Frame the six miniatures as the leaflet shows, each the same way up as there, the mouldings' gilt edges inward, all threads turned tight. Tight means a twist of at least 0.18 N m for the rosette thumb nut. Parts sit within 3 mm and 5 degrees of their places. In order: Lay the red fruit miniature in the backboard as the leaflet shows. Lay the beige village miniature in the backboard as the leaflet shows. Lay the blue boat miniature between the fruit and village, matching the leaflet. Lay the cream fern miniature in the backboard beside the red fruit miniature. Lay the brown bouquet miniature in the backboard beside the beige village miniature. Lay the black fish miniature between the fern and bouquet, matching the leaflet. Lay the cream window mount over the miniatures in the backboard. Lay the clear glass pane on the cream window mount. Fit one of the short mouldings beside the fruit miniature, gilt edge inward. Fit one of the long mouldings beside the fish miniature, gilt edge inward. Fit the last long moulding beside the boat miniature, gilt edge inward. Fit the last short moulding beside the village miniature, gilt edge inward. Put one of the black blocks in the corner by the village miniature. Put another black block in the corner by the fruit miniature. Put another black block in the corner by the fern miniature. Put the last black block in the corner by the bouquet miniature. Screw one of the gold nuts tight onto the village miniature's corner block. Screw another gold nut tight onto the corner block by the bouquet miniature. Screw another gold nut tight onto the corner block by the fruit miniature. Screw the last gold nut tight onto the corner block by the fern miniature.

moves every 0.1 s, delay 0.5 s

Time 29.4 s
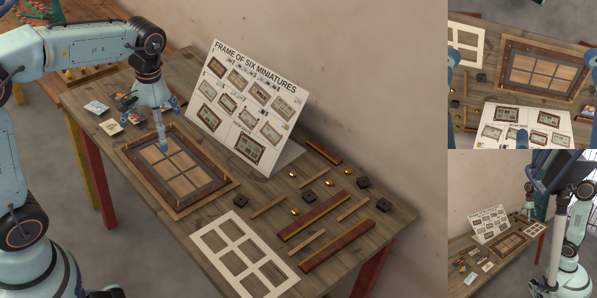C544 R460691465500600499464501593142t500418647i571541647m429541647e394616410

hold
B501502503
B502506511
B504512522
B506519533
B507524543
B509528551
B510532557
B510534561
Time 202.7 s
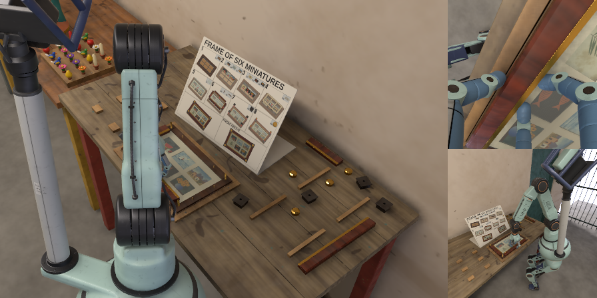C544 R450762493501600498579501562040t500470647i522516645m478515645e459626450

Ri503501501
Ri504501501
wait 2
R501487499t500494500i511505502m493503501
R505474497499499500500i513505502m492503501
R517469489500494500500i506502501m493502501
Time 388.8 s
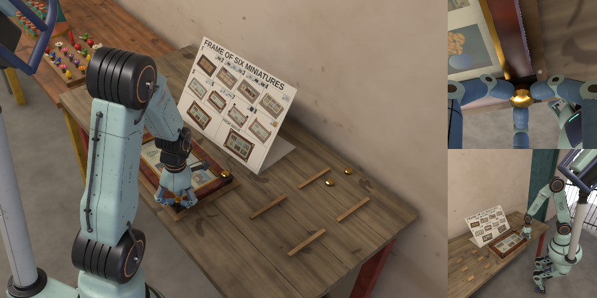C544 R472760461500600500496500400021t500481632i516509632m483508632e456622419

R500500500500445500500
R500500500500445500500
R500500500500445500500m500501500
R500501500501446500500
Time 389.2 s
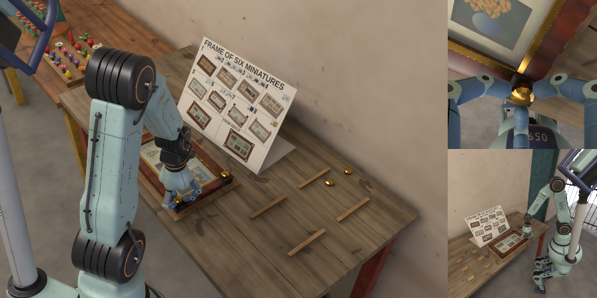C544 R472759461500600500565500424028t500478632i519511633m480510633e456622419

R500500500501445500500
R500500500500446500500
R500500500500444500500
R500500500500445500500
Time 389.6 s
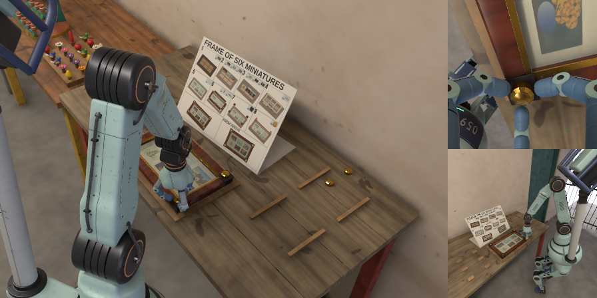C544 R472759461500600500600500497031t500477632i520511633m479511633e456622419

R500500500500446500500
R500500500500445500500
R500500500501445500500
R500500500501445500500
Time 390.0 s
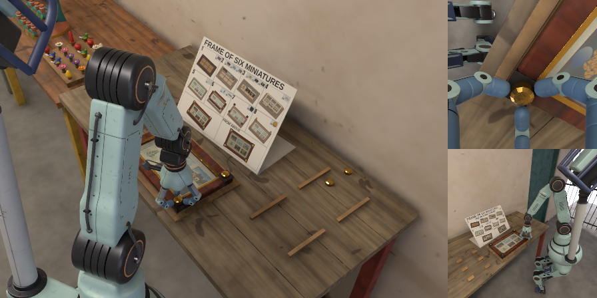C544 R472759461500600500569500572031t500476632i520511633m479512633e456622419

R500500500500445499500
R500500500500445499500
R500500500500445500500
R500500500500446500500
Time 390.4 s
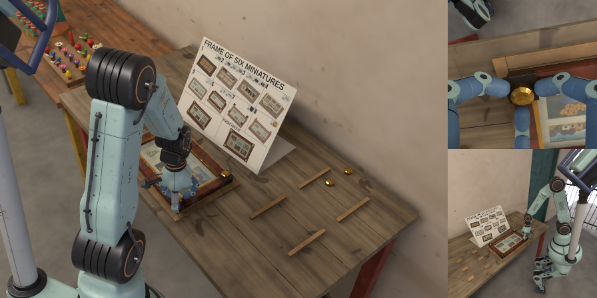C544 R472759461499600500494500600031t500476632i520511633m479512633e456622419

R500500500500446500500
R500500500501446500500
R500500500501445500500
R500500500500445500500
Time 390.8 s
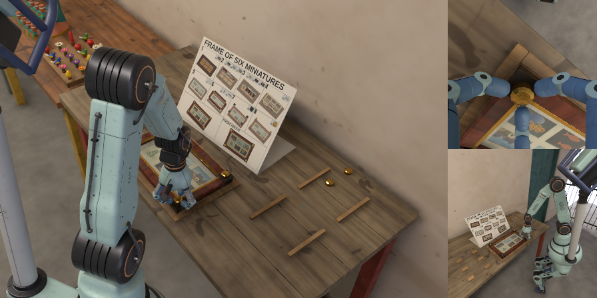C544 R472759461500600500421500562031t500476632i520511633m479512633e456622419

R500501500500447499500
R500501500501453499500
R500501499500463500500
R500501499500478500500
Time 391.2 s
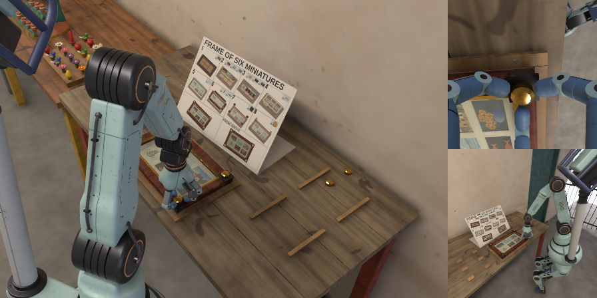C544 R472759461500600500401500484031t500476632i520511633m479512633e456622419

hold
R500500500500499500500
hold
hold
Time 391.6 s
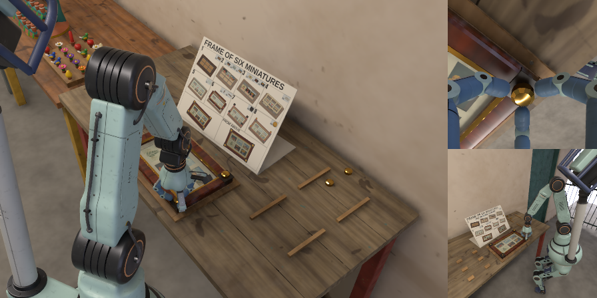C544 R472759461500600500438500422031t500476632i520511633m479512633e456622419

hold
hold
hold
R500501500
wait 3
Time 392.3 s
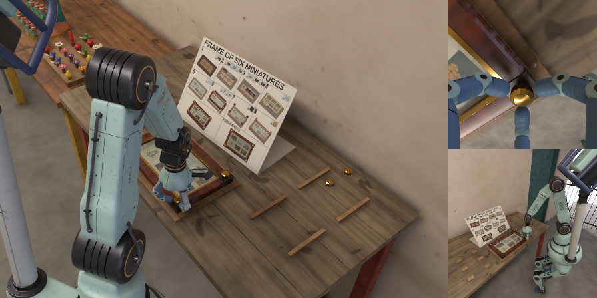C544 R472759461500600500448500414031t500476632i520511633m479512633e456622419

Rt500505500i495498500m504498500
hold
Ri495498500m504498500
Rt500498500i496497500m504497500
Rt500499499i499499499m501499499
Rt500502498i497498497m503498497
Rt500505498i494496496m506497496
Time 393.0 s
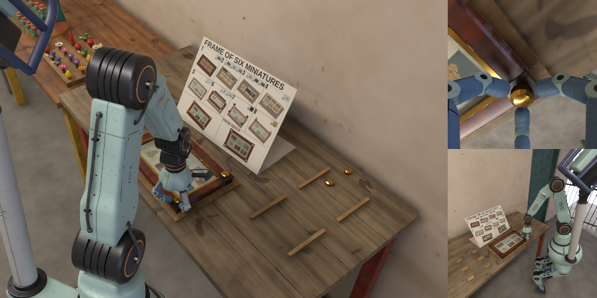C544 R472760461500600500448500414029t500477632i520511633m480511633e456622419

Rt500505498i493496495m507496496
R500499501500507500500
R500499501500519500500
R500499500500533500500
R500499500500546500500
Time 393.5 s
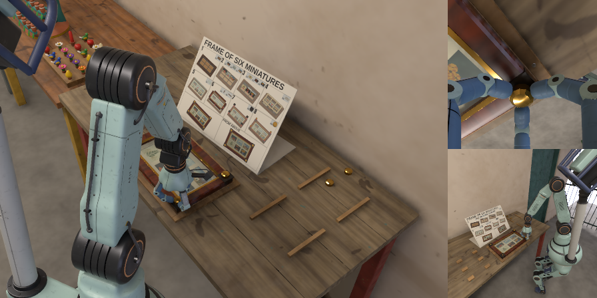C544 R472760461500600500448500414023t500480632i516509633m483509632e456622419

R501499501500553500500i493497496
R501499501500555500500
R500499500500555501500
R500499500500555501500
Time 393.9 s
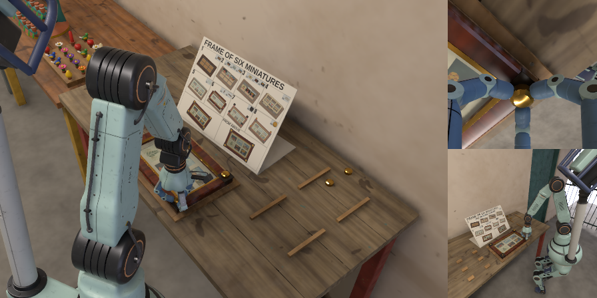C544 R472760461500600500433500426021t500481632i516509632m484510632e456622419

R500499500499555500500
R500499500499555500500
R500500500500554501500
R500500500500554501500
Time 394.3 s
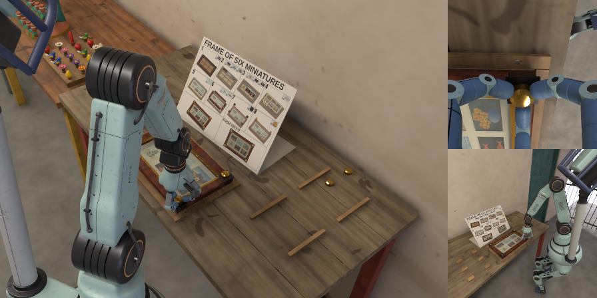C544 R472760461500600500400500496021t500481632i516509632m484510632e456622419

R500499500500554500500
R500499500499555500500
R500499500500556500500
R500500499500555500500
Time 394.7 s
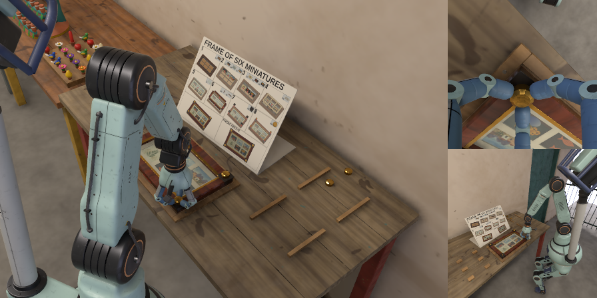C544 R472760461500600500430500571021t500481632i516509632m484510632e456622419

R500499499500555501500
R500499500500555501500
R500500500500555500500
R500499499500555500500
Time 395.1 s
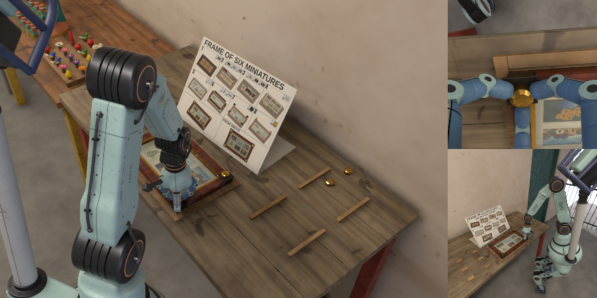C544 R472760461500600500504500600021t500481632i515509632m484510632e456622420

R500499499500555500500
R500500500500555500500
R499500500500555500500
R499499500500555500500
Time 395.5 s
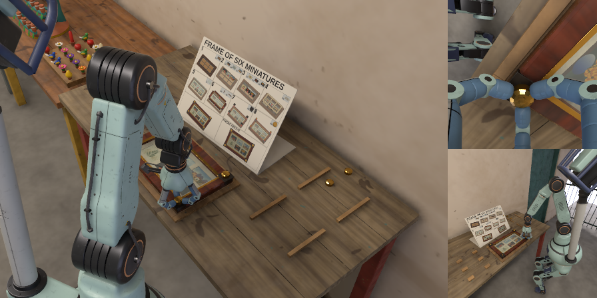C544 R472760461500600500577500564021t500481632i515509632m484510632e456622420

R500499500500555500500
R500500500500555500500i492498496m505495496
R499500500500554500500
R500499500500555500500
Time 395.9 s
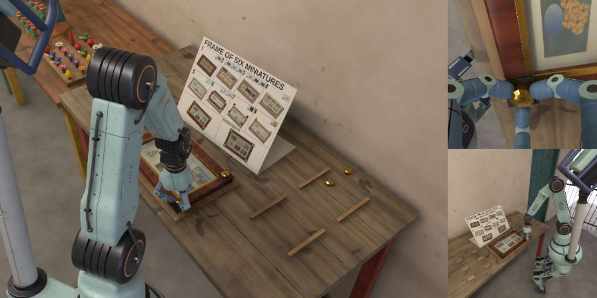C544 R472760461500600500599500486021t500481632i515509632m484510632e456623420

R500499500500552500500
R499499500500543500500
R499499500500529500500
R500500500500514500500
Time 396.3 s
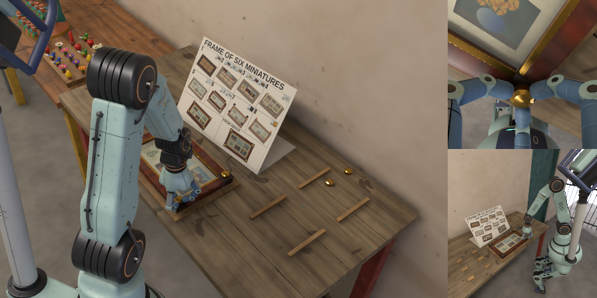C544 R472760461500600500557500418021t500481632i515509632m484509632e456623420

hold
hold
R500499501500487500500i495497497m505497497
R500498501500472500500t500501499i498499499m502499499
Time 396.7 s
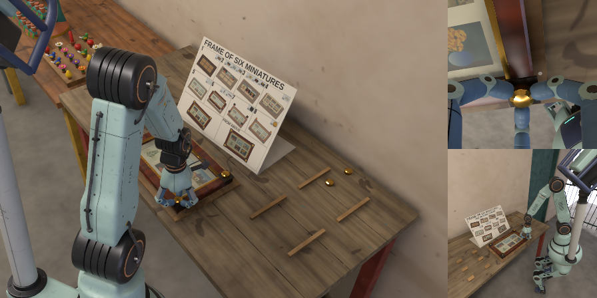C544 R472760461500600500491500400021t500481632i515510632m484509632e456622420

R500498500500459500500t500499500i501500500m499501500
R499498500500450500500t500496500i503501500m498502500
R499499500500446500500t500496500i504501500m497502500
R500499500500445500500m498502500
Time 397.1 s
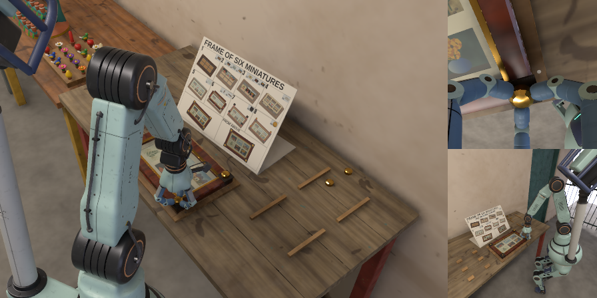C544 R472760461500600500486500401021t500481632i514510632m483509632e456622420

R500500500500445500500t500499500
R500500500501445500500i502501499
R500500500501445500500
R500500500500444500500i502500500
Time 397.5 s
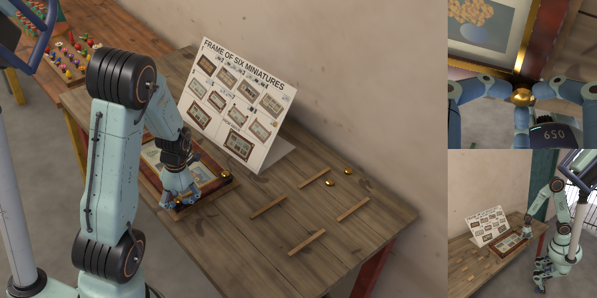C544 R472759461500600500548500412026t500478632i517512633m482510632e456622419

R500500500500446500500t500500501
R500500500500446500500m499501500
R500500500500445500500
R500500500500445500500
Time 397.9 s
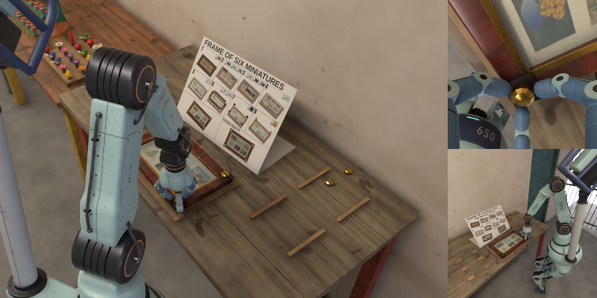C544 R472759461500600500597500477030t500476632i519512632m480511633e456622419

R500500500500445500500
R500500500500445500500
R500500500501445500500
R500500500501446500500
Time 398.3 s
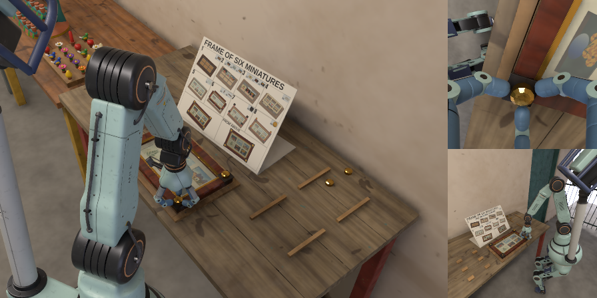C544 R472759461500600500583500556031t500476633i521512633m480512633e456622419

R500500500500445499500
R500500500500444499500
R500500500500446500500
R500500500500445500500
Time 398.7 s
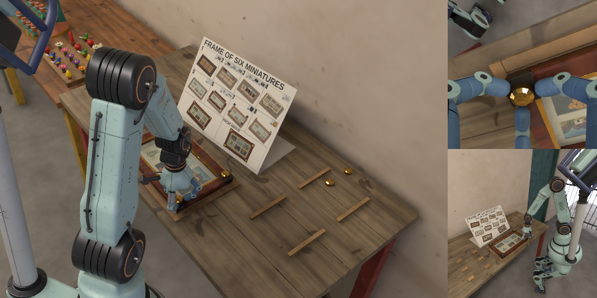C544 R472759461500600500514500599032t500476633i521512633m479512633e456622419

R500500500500445500500
R500500500500445500500
R500500500500446500500
R500500500501445500500
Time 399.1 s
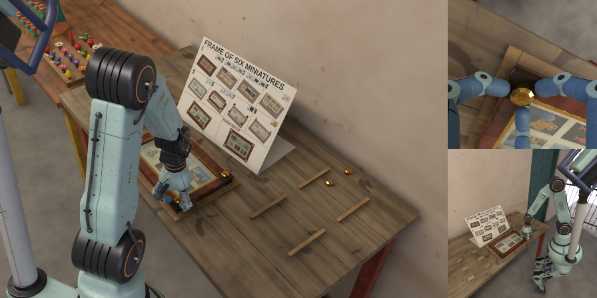C544 R472759461500600500436500577032t500476633i521512633m479512633e456622419

R500501500501445500500
R500501500500447499500
R500501500500454499500
R500501500500463500500
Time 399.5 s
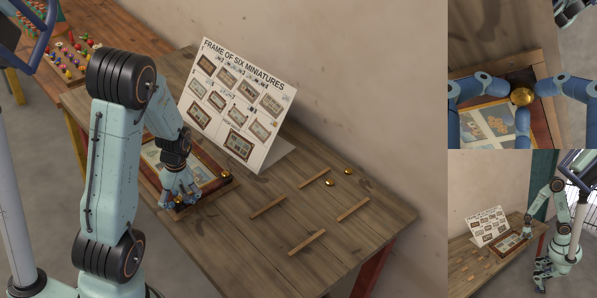C544 R472759461500600500400500505032t500476633i521512633m479512633e456622419

R500501500500478500500
R501500500
hold
hold
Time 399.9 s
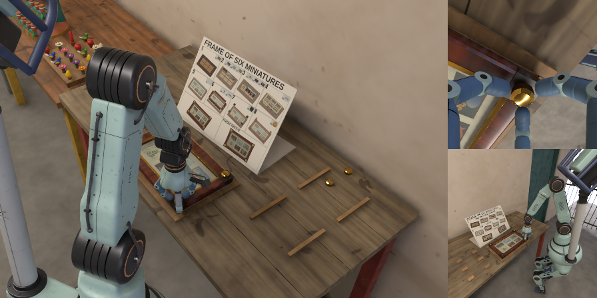C544 R472760461500600500427500431032t500476633i521512633m479512633e456622419

Rt500505500i496498500m504497500
hold
Rt500505500i496497500m504497500
Rt500504500i496497500m505498500
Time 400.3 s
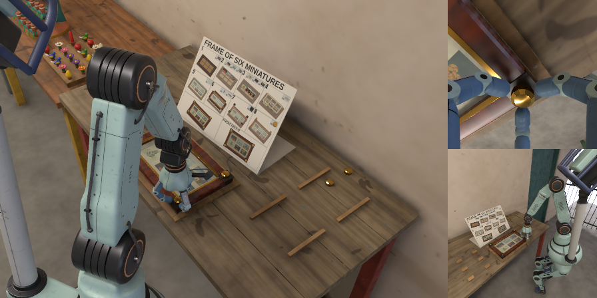C544 R472760461500600500448500414032t500476633i521512633m479512633e456623420

Rt500499499i499500499m501500499
Rt500501498i497498498m503498498
Rt500503497i494497496m506497496
Rt500505497i493496495m507496495
R500500500500502500500
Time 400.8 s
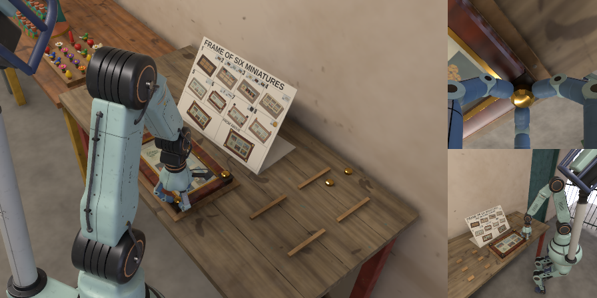C544 R472760461500600500448500415023t500481633i517510633m482510633e456622420

R500499500500513500500
R500499500500526500500i494497497
R500499500500539500500
R500499500500549500500
R500499500500554500500
R500499500500554501500
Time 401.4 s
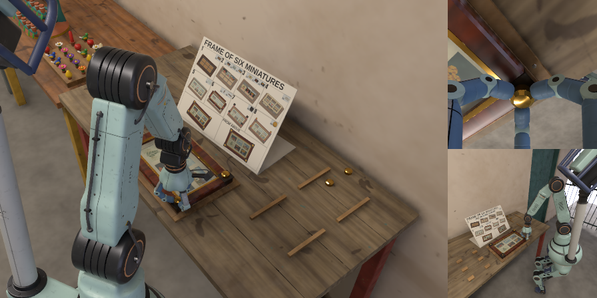C544 R472760461500600500445500417021t500481632i516509632m484509632e456623420

R500499500500554501500
R500499500500556500500
R500499500500555500500t500503498i493497496m505495496
R500499500500555500500
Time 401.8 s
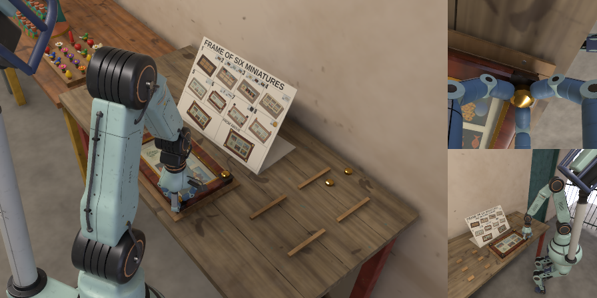C544 R472760461500600500406500465021t500482632i516509632m484510632e456623420

R500499500500554500500
R500499500500555500500
R500500500500556501500
R500500500500556501500
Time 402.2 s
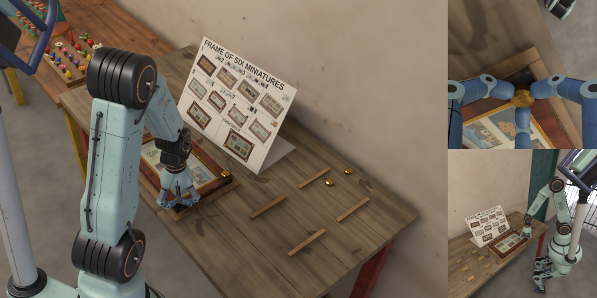C544 R472760461500600500411500546021t500482632i516509632m484510632e456622420

R500499500499555501500
R500499500499555500500
R500499500500556500500
R500499499500554500500
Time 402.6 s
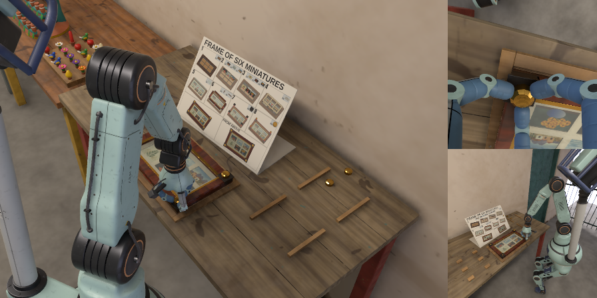C544 R472760461500600500473500596021t500481632i516509632m484509632e456622420

R500499499500554500500
R500500500500555500500
R500500500500555500500
R500499500500556500500
